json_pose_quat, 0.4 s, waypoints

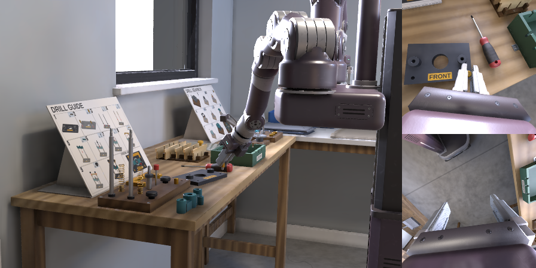R 50 -463 305, 0 0 -100, 96 -27 0, 94. L 400 -327 54, 56 -33 -76, -51 -86 -1, 13. Base. Camera -82 1331 407, 32 -94 -15, -95 -32 2
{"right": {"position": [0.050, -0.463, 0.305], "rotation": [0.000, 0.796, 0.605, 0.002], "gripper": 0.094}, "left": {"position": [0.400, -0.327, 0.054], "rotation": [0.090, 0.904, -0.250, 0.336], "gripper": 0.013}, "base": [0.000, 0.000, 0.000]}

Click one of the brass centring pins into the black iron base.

{"right": {"position": [0.051, -0.463, 0.305]}, "left": {"position": [0.402, -0.326, 0.052], "rotation": [0.091, 0.903, -0.251, 0.336], "gripper": 0.000}}
